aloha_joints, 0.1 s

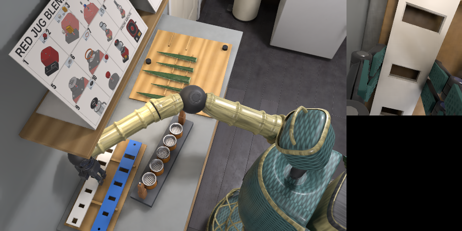R joints 111 -19 76 54 -61 -87 -40, 718 411 893, -2 -2 -100, -94 -33 2, 57. Torso joints 433. Base. Camera 145 605 2223, 31 -41 -86, -80 -60 0
[1.934, -0.324, 1.328, 0.949, -1.071, -1.520, -0.695, 0.51, 0.433, 0.000, 0.000, 0.000]

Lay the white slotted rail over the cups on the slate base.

[1.952, -0.321, 1.334, 0.950, -1.059, -1.530, -0.696, 0.44, 0.433, 0.000, 0.000, 0.000]
